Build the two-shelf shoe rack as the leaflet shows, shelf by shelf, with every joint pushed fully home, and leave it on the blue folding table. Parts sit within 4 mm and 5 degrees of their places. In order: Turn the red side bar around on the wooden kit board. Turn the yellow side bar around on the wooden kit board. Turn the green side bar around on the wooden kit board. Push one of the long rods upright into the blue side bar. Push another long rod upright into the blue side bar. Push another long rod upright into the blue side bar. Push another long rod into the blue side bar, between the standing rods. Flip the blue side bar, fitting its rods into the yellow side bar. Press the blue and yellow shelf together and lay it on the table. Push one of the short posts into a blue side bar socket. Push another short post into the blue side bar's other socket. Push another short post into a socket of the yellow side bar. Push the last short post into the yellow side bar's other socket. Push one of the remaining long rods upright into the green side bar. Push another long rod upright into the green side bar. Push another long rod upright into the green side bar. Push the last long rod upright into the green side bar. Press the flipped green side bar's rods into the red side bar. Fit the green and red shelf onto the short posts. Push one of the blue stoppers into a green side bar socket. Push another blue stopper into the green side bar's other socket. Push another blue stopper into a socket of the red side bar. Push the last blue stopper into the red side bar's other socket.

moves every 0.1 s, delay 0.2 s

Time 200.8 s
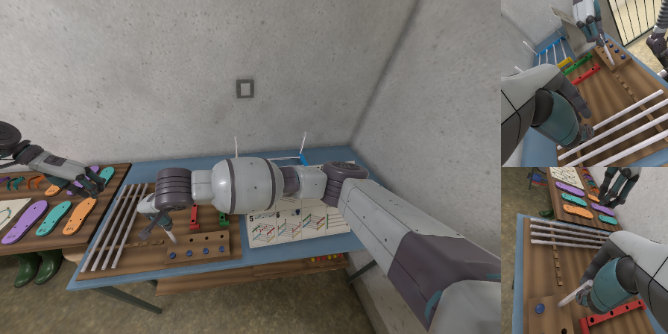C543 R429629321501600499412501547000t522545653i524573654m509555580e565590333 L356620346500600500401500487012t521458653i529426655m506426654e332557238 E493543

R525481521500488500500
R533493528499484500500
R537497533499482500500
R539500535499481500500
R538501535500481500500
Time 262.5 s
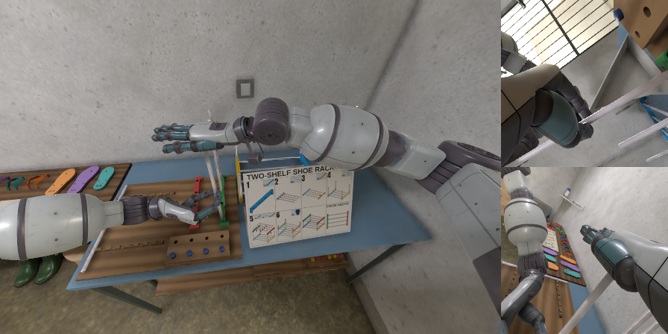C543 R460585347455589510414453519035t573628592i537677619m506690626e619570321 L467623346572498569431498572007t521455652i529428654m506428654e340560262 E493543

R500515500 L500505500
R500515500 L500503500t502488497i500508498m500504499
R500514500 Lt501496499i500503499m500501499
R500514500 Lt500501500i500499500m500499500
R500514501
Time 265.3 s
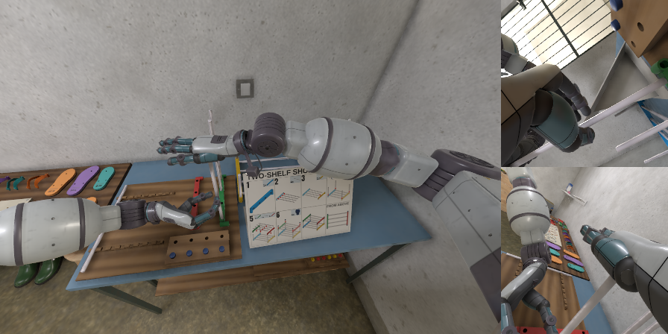C543 R460592346456589510413455520035t573628592i537677619m506690626e619572320 L461625342572500569431499572022t521463653i530421655m506421655e337559255 E493543

R516462498499502498500 L462506496486493505500t500498500i500502500m500501500e490481475
R529473499498504497500 L462506500484493505500t501494499i500504499m500502499e492481479
R539482500498506496500 L462506502483493506500t500498500i500501500m500501500e493483479
R546489498498507494500 L462506502483492506500t500499500
R548489497498507493500 L462505502484492506500
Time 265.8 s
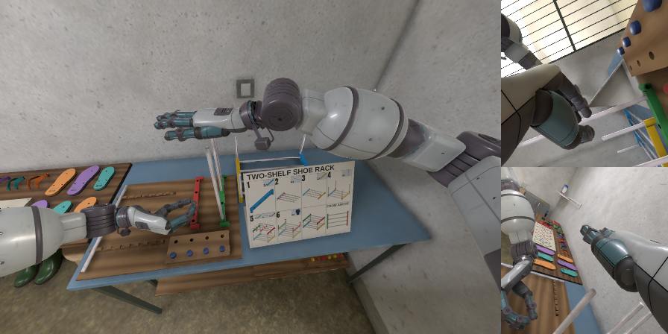C543 R470573346458590511413457524035t573628592i537677619m506690625e627561317 L440628339563522574423509563013t522458653i530425655m506424654e332550241 E493543

R548489497497507493500e533479473 L462506502484493506500e496493480
R546491498497507494500e531479472 L461506503484493506500e497496481
R544491499498506494500 L461506503483492506500e497496483
R536493499498505494500 L462506503483492506500
R524495500498504496500 L462505503484492506500
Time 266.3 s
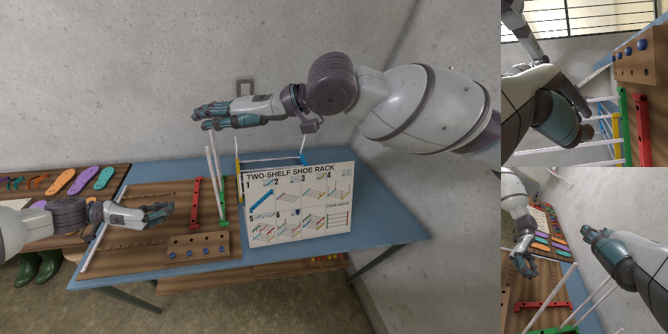C543 R495567345470594513413467538035t573628592i537677619m506690625e645550302 L418632340548551571413517547012t522458653i530425655m506425655e329546230 E493543

R513499500 L462507504483492506500
L462506505483492505500
R500500501 L461506504483492506500
L461506504484492506500e500498500
R500500500500500499500 L462506504484492506500e501502504
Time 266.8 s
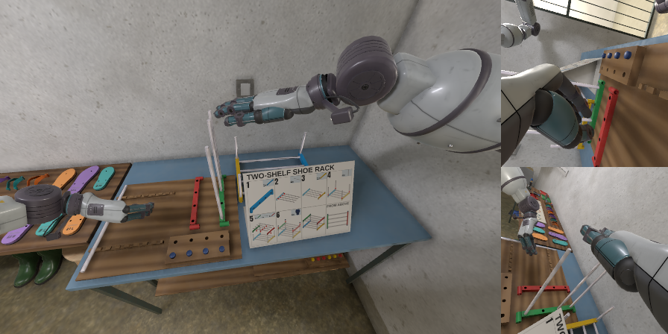C543 R505565344474596512414471542035t573628592i537677619m506690625e648548297 L397636341533575558406519528012t522458653i530425655m506425655e329543228 E493543

L462507504483492506500
L462507505483492506500
L462508505483492506500
L462507505484492506500
L462507505484493507500
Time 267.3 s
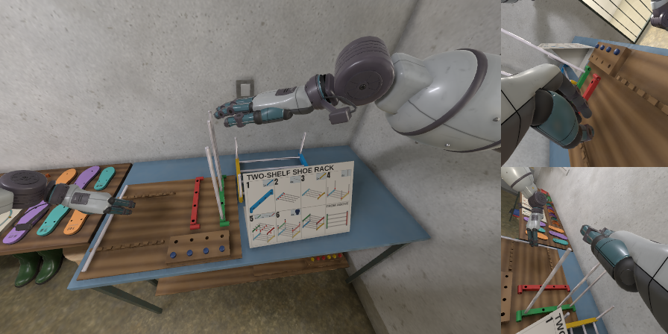C543 R505566345475596512414472542035t573628592i537677619m506690625e648548298 L375640343517592536401515508012t522458653i530425655m506426655e330543233 E493543

L462507505484493507500e504500522
L463508505484492506500
L468515504486493505500
L476521505490495504500
L486525502493497503500
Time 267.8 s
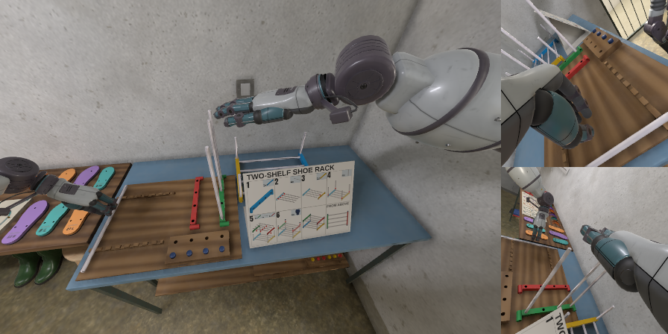C543 R505565344475596512414472542035t573628592i537677619m506690625e648548297 L354644343504600508401505491012t522458653i530425655m506426655e332542244 E493543

L494522500
L499514500
L500507499
hold
hold
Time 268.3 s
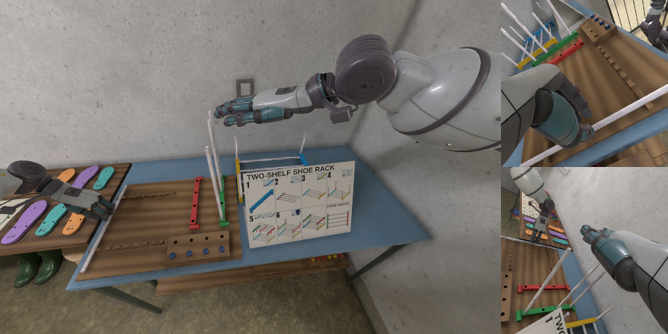C543 R505565344475596512414472542035t573628592i537677619m506690625e648548297 L348654344501600500401501487012t522458653i530425655m506426655e334545250 E493543

hold
hold
hold
L501500499
hold
L500500499
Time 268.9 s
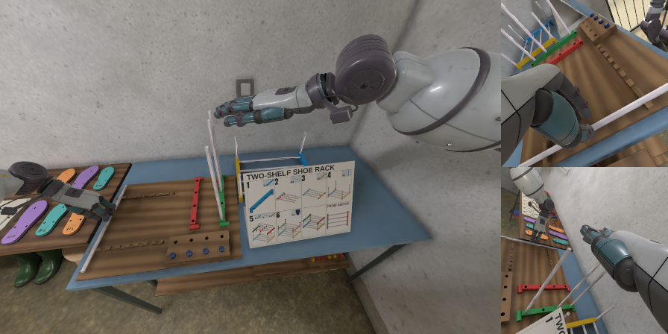C543 R505565344475596512414472542035t573628592i537677619m506690625e648548297 L349654344500600500401500487012t522458653i530425655m506426655e334545250 E493543

hold
hold
L500505500
L500509500
L500513499501500500500
L500515500
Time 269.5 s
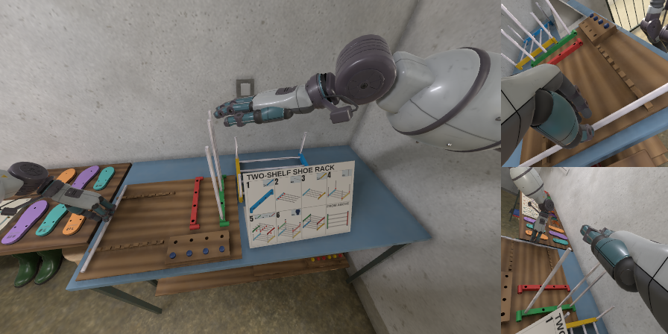C543 R505565344475596512414472542035t573628592i537677619m506690625e648548297 L349656343500600500401500487012t522458653i530425655m506426655e334546251 E493543

L500514500
L500512500
L500508500
L500505499
L500503499
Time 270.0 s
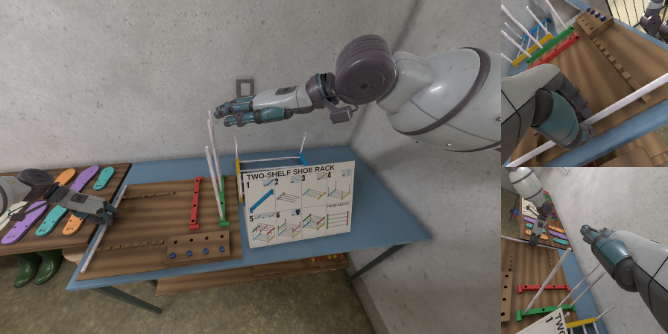C543 R505565344475596512414472542035t573628592i537677619m506690625e648548297 L349663343500600501401501487013t522458653i530425655m506425655e335549252 E493543

hold
Lt500499500i500503500m500502500
Lt500495500i500506500m500506500
Li500506500
L499501500t500499500i500503499m500501499
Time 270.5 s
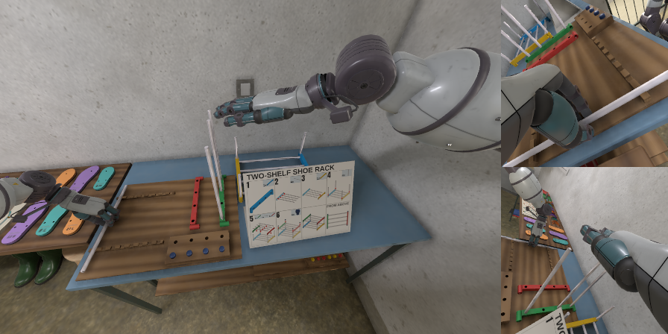C543 R505565344475596512414472542035t573628592i537677619m506690625e648548297 L349663343500600501401501487010t521457653i530427655m506427655e335549253 E493543

Lt500494498i499505498m500502498
R499500500 Lt501487495i499509496m500504497
Lt502483494i499512495m500506497
hold
Li500512496m500507498
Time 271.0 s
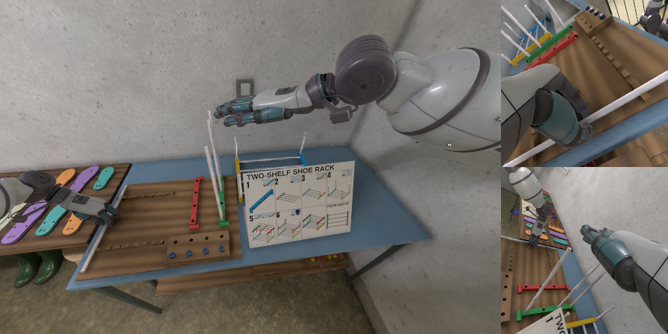C543 R505565344475596512414472542035t573628592i537677619m506690625e648548297 L349663343500600501401501487007t521455653i529428655m506428654e335549253 E493543

hold
hold
L499494500
L499485500e498490494
L499474500503500500500e495486486
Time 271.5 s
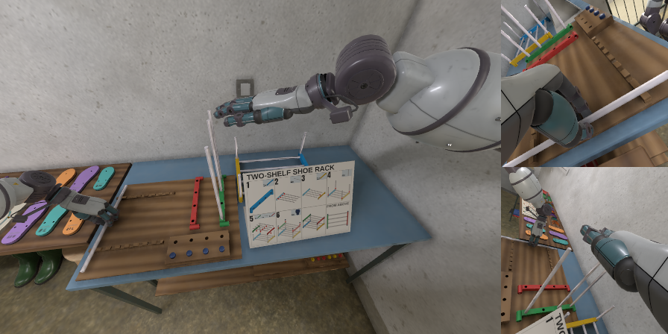C543 R505565344475596512414472542035t573628592i537677619m506690625e648548297 L349663343500600501401500487007t521456653i530429655m505428655e335549252 E493543

L500467499507501500500
L501467497512503499500
L500471496515503499500
L499475496517503499500
L499476497518504498500
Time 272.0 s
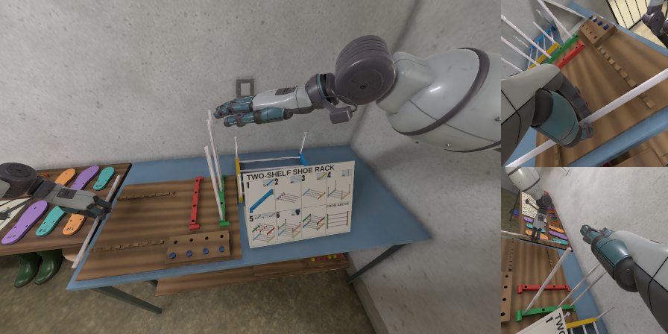C543 R505565345475596512414472542035t573628592i537677619m506690625e648548297 L348647343501598517400502490007t522456653i530429655m505429655e331543238 E493543

L500476498518504498500
L500477497518503498500
L500477497519503498500
L499477497519504498500
L499477497518504499500
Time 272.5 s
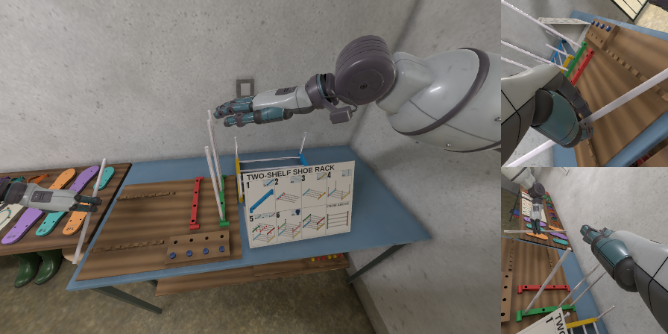C543 R505565344475596512414472542035t573628592i537677619m506690625e648548297 L349634343505587549400507499007t522456653i530429655m505429655e328544218 E493543

L500478497518504499500
L503480498518504498500
L507481500517506497500
L518486503514509496500
L530491506511512495500
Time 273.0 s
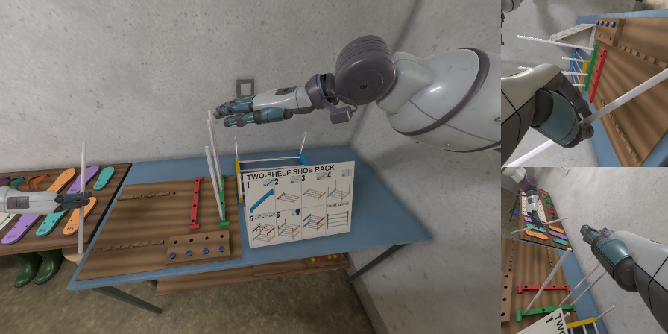C543 R505565345475596512414472542035t573628592i537677619m506690625e648548298 L350621343513566574401508510007t522456653i530429655m505429655e328544206 E493543

L538495509509514495500
L543496510508515494500t501484495m501506497
L544496510508516494500
L544497509508516494500e501500534
L544496510508516494500e502499537
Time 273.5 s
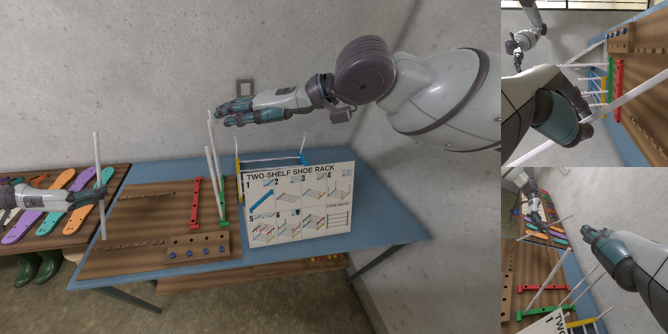C543 R505565344475596512414472542035t573628592i537677619m506690625e648548297 L371617347538550578408514536007t521456653i530429655m506429655e328545216 E493544

L545496511508516494500e504500539
L545498510508516494500
L545496511508516494500
L544499510508516494500
L545496512508516494500e511506544
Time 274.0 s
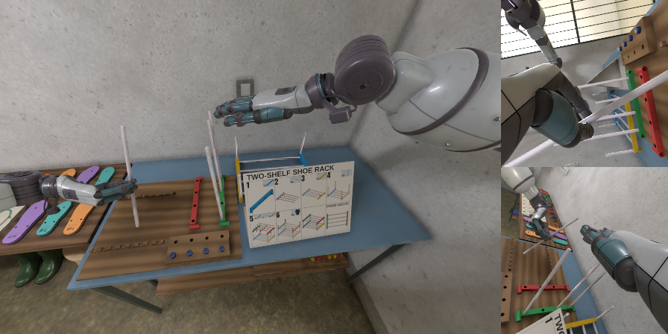C543 R505566345475596512413472542035t573628592i537677619m506690625e648548298 L397615353565533569425515564007t521456653i530429655m506429654e331547237 E493543

L545496511508516495500e513505545
L545496512508516495500e515507545
L546496512508516494500e518509545
L546497512508516494500e521510546
L546496512508515494500e523509545
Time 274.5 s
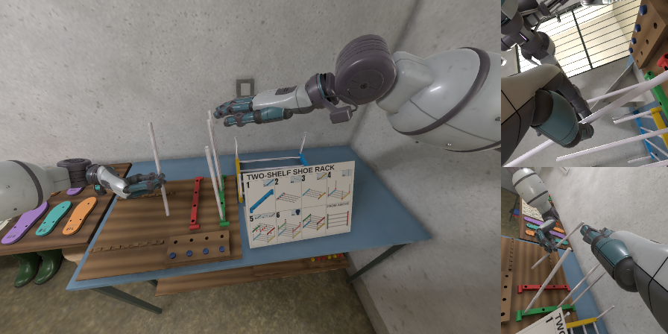C543 R505565344475596512413473542035t573628592i537677619m506690625e648548297 L422611357586516549449511585007t521456653i530429655m506429654e338550261 E493543

L546497512508515495500e526510545
L545497512508515495500e528510543
L545497512507514495500e530510541
L542500510505510496500e527509534
L538501508503506498500e522506526
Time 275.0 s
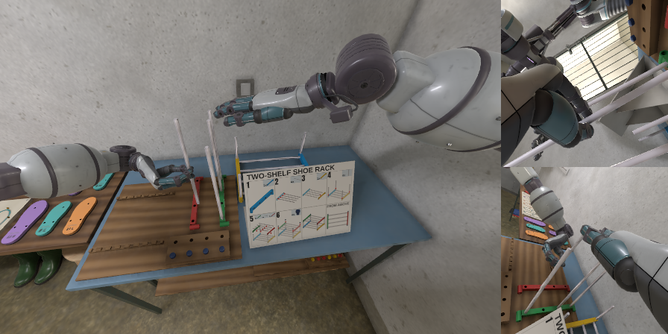C543 R505565344475596512413473542035t573628592i537677619m506690625e648548297 L448609363597501524476501597007t521456653i530429655m506429654e353555284 E493543

L530505506
L523508504
L513509502
L505511501
L501509500
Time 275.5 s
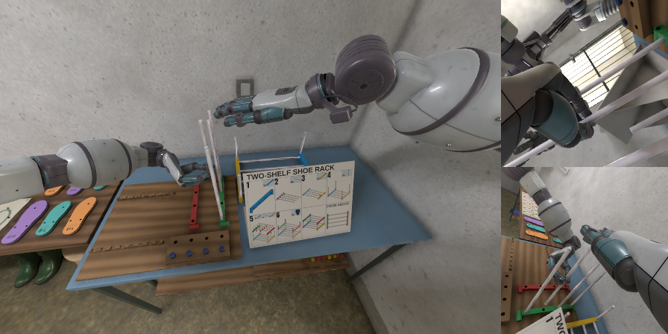C543 R505565344475596512414472542035t573628592i537677619m506690625e648548297 L463612366598499518482499598007t521456653i530429655m506429654e361559294 E493543

L500506500
hold
hold
hold
L503502499
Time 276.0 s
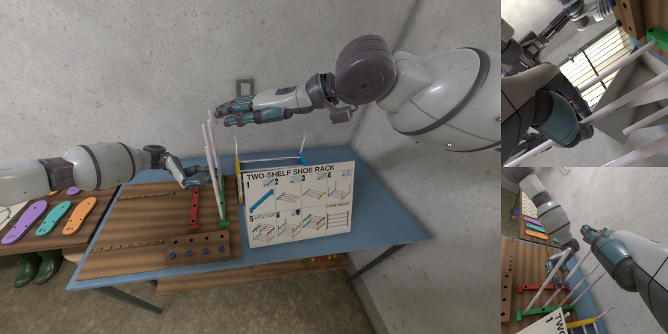C543 R505565344475596512414472542035t573628592i537677619m506690625e648548297 L463615366598499519481499598007t521456653i530429655m506429654e362561294 E493543

L505504499
L504504499
L502504500
hold
hold
hold
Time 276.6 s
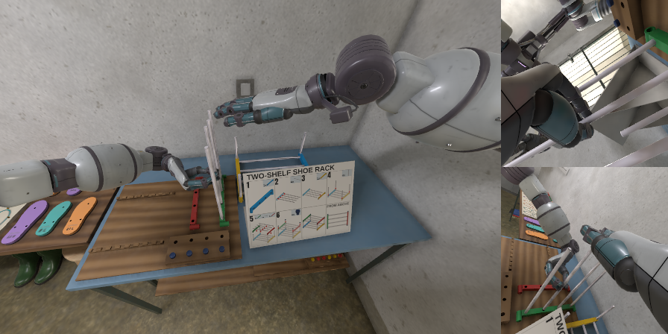C543 R505565344475596512414472542035t573628592i537677619m506690625e648548297 L465617365598499519481499598007t521456653i530429655m506429654e363562294 E493543

hold
R491503504500500501500
R480505509501500503500
R468509516502500504500
R459511521502500505500 L499501501
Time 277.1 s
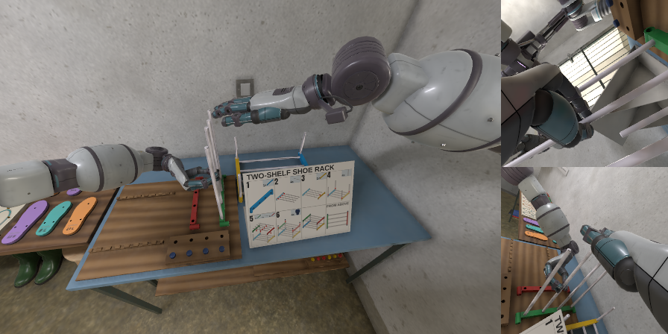C543 R501566346473596513414470542035t573628592i537677619m506690625e645550301 L465616366598499519481499598007t521456653i530429655m506429654e363562295 E493543

R454512522503500505500e467515532
R454512521503500505500e466515530 L500502500
R454511521503500506500e465518527
R454512521504500506500 L500501499
R455512521504500506500 L500501500
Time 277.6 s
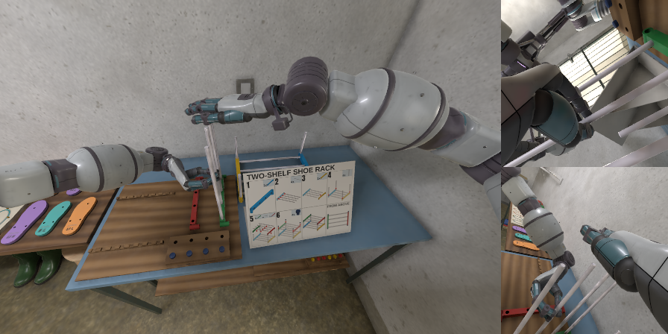C543 R477572358465592516417462540035t573628592i537677619m506690625e628558317 L465617365598499519481499598007t521456653i530429655m506429654e363562294 E493544

R459514520503500506500 L500502500
R470517514 L500502500
R483521508502501502500
R494518503502501502500
R500514500 L501500500
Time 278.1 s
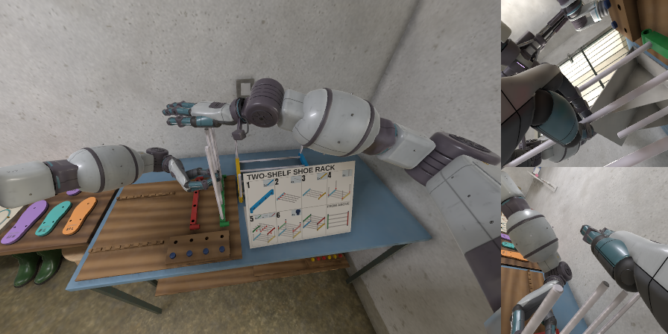C543 R458580366459589520420454539035t573628592i537677619m506690625e613568325 L465618365598499519481499598007t521456653i530429655m506429654e363563294 E493544

R501507500
Re501498500
hold
L499500500
hold
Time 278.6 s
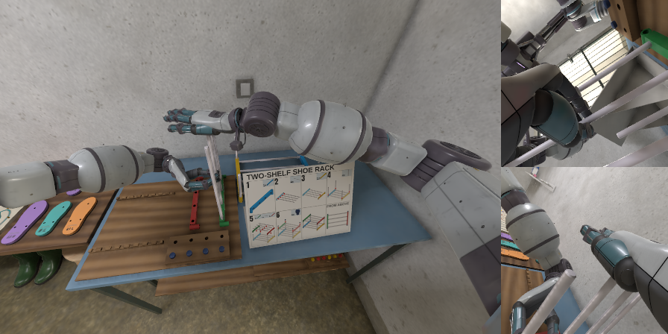C543 R458584367457588521421453539035t573628592i537677619m506690625e613571324 L465618365598499519481499598007t521456653i530429655m506429654e363563295 E493543

hold
R501500500
R501500500 L500499499
hold
L500500500
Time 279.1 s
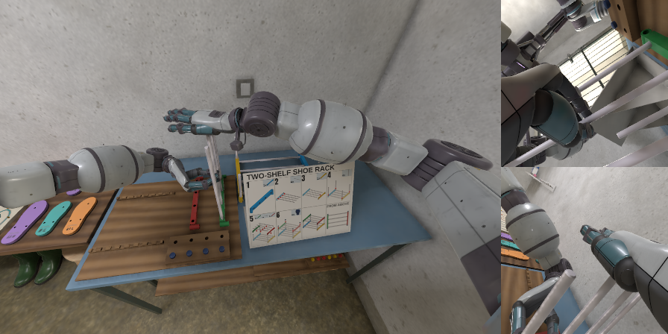C543 R458584367457588521421453539035t573628592i537677619m506690625e613571324 L465618365598499519481499598007t521456653i530429655m506429654e363563294 E493543

Le502497502
hold
R500502500
R500506500 L500503500
R500508500 L500503500
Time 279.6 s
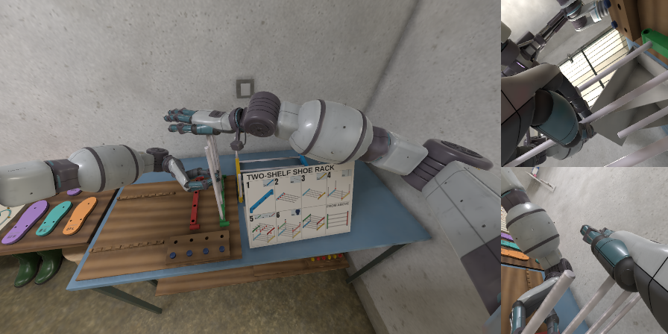C543 R458585367458588521421453539035t573628592i537677619m506690625e613571324 L465618366598499519481499598007t521456653i530429655m506429654e363562295 E493543

R500512500 L500505500
R500515500 L500505500t500483495i499510497m500505498
R500515500 L500504500
R500514500 L500502500
R500514500
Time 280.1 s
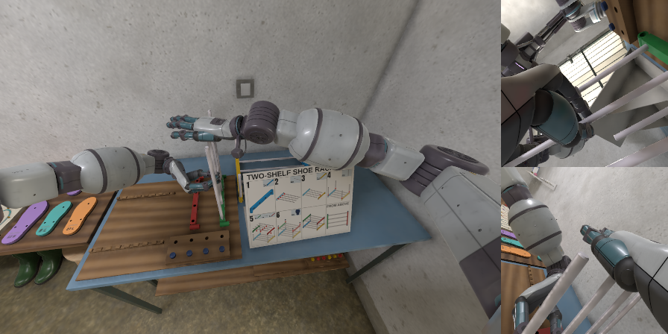C543 R458591367457588521421453539035t573628592i537677619m506690625e613575323 L465620365598499519481499598007t521456653i529429655m506428655e364563295 E493543

R500514500
R500517501 L500499501
R500519502
R500521502
R500522502
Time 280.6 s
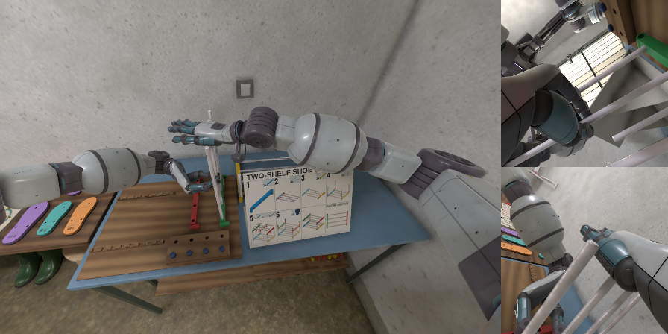C543 R458594367458589521420454538035t573628592i537677619m506690625e613576323 L465621366598499519481499598007t522456653i529429655m506428655e364564296 E493543

R499522502
R499519501
hold
hold
hold
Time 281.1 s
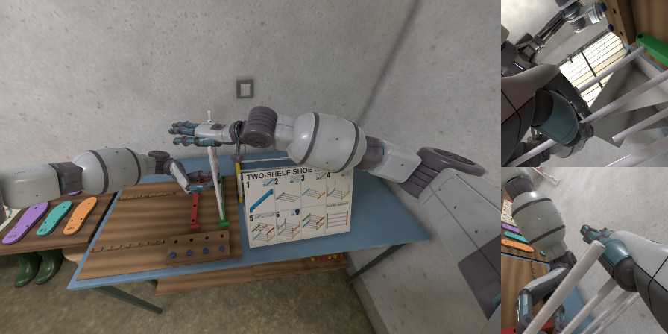C543 R459595367461590520419456539035t573628592i537677619m506690626e612575324 L465621366598499519481499598007t521456653i529429655m506428655e364564296 E493543

R498512502 Lt501478491i500514494m500508496
R499503502 Lt501477491i500515494
R501487501
R506472498501501503500e509487499 Lm501509496
R518465492500501501500
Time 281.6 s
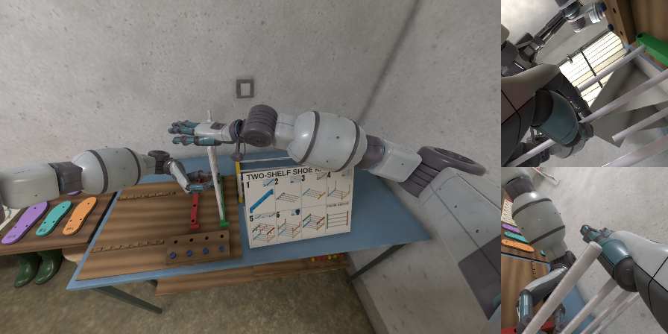C543 R459592366460589520420455539035t573628592i537677619m506690626e613574323 L465621365598499519481499598006t521455653i530429655m505428655e364564295 E493543

R530469485499502498500
R538476482498503497500 L501500498
R543480481497503496500 L501499499
R545483481496503495500 L500494500
R545483481497503495500 L499487501501500500500
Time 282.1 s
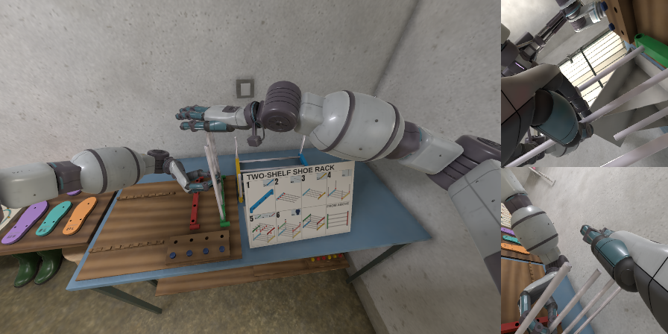C543 R475577359464591520420459543035t573628592i537677619m506690626e626563317 L465620365598499519481499598006t521455653i530429655m506428654e364563295 E493543

R544483480497503495500e534475473 L496481502504500500500
R544483480496503495500 L493478503507501501500
R543483481496503494500 L489477505512501501500e492482495
R540485483497502495500 L485480508516500502500
R529489488498501496500 L483481510518500502500
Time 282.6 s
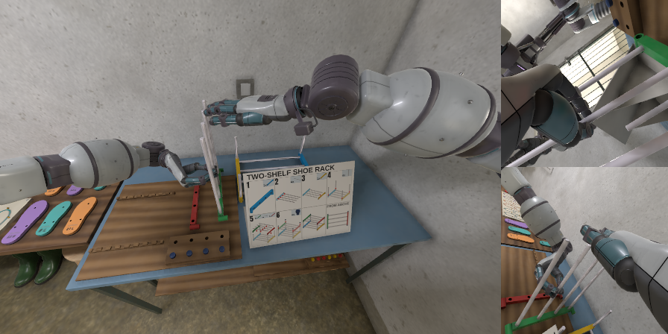C543 R499568349473595517420468550035t573628592i537677619m506690626e644551302 L462610367598498518482488598006t522455653i530429655m506429654e361557293 E493543

R518493493498501497500 L482481510519500502500
R508497497 L482482510519500503500
L481485510519500503500
L482492510519500502500e493490493
L482500511519500502500
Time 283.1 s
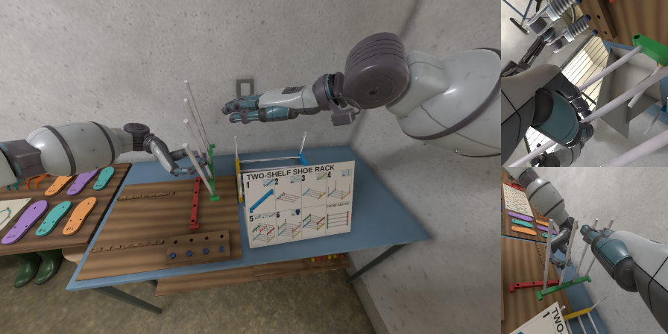C543 R509564345476596515419472552035t573628592i537677619m506690626e650548294 L452600372599496517483455588006t522455653i530429655m506429654e355550288 E493543

R500500500 L483506511519500503500
L482511511518500503500
L481512511518500502500
L482512511519500502500
L484513510519500502500e495502492
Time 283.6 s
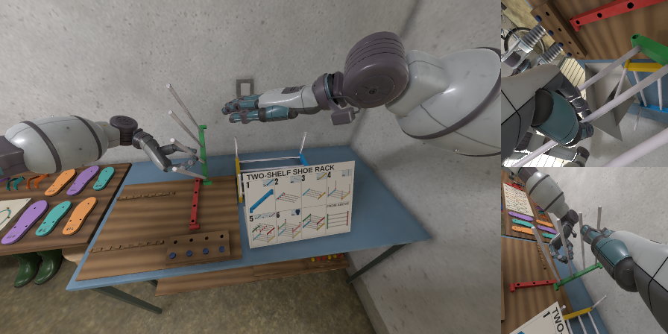C543 R508564345477596515419472552035t573628592i537677619m506690626e650548295 L442603378599494514486427567006t522455653i530428655m506429654e352550285 E493543

L486517508519500503500e495503492
L489521506519499503500e494507490
L491524503519499502500t499478491i499516494m500507497e493510489
L492525502519500502500
L493526502519500502500
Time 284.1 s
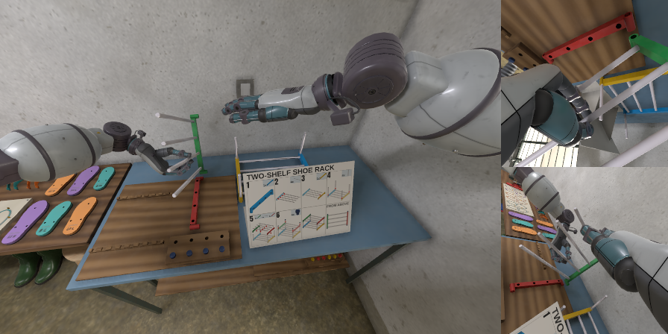C543 R508565345477596515419472552035t573628592i537677619m506690626e650548295 L435613382599494511490408537006t522455653i530428655m506429654e350553280 E493543

L494524502519499502500
L494522501519499502500
L495511501519499502500
L497501501517499502500
L499497500511499502500
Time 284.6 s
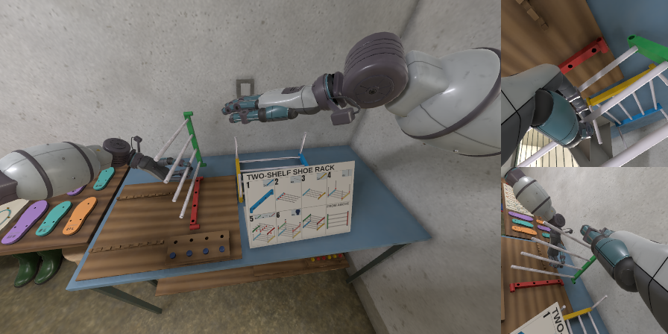C543 R509564345477596515419472552035t573628592i537677619m506690626e650548295 L432624383599494509493400502006t522455653i529428655m506429654e347560274 E493543

hold
hold
hold
hold
hold
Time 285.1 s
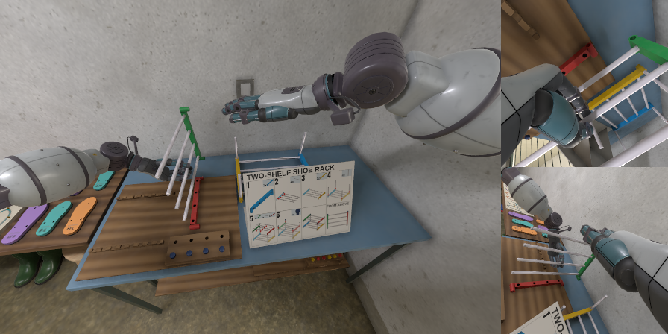C543 R508565345477596515419472552035t573628592i537677619m506690626e650548295 L432624383599495509495400493006t522455653i529428655m506429654e345561272 E493543

hold
R499500499
hold
hold
hold
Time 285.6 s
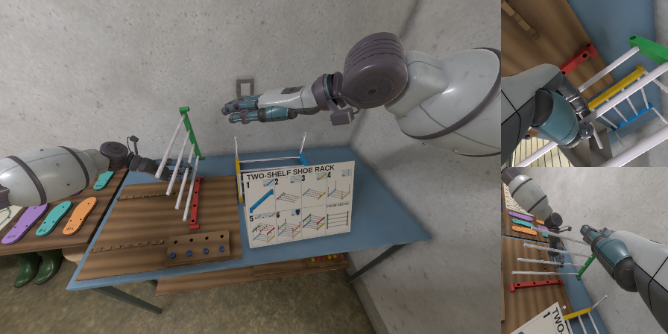C543 R508565345477596515419472552035t573628592i537677619m506690626e650548295 L432624383599495509495400493006t522455653i529428655m506429654e345561272 E493543

R501500501 L500489500508500500500
L500479501516501501500t498478492i500517494e492494487
L499475500520501502500
L500476499520500502500
L500478499519500502500
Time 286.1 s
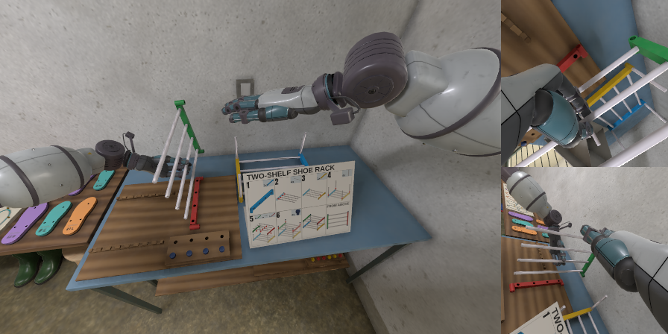C543 R508564345477596515419472552035t573628592i537677619m506690626e650548295 L432616383600495507496403474006t521455653i530428655m506429654e343559267 E493543

L500478501519500502500
L500481501519500501500
L500484500519500501500
L500484499519500501500
L500485499519500501500e496505489
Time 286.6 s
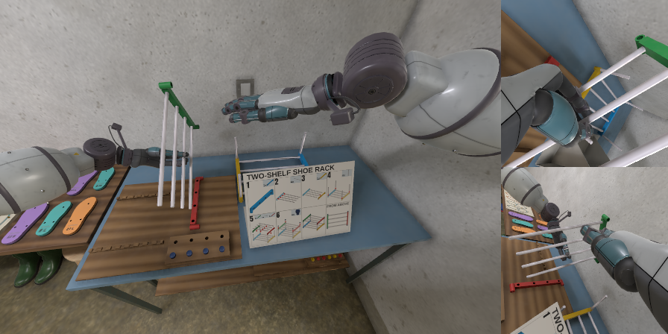C543 R508565345477596515419472552035t573628592i537677619m506690626e650548295 L431606383600496505500419442006t520455653i530429655m506428655e339560259 E493543

L500486500519500501500
L500486501519500502500
L500489500518500501500
L500492500518500501500
L500495500519500501500t502478492i499514494
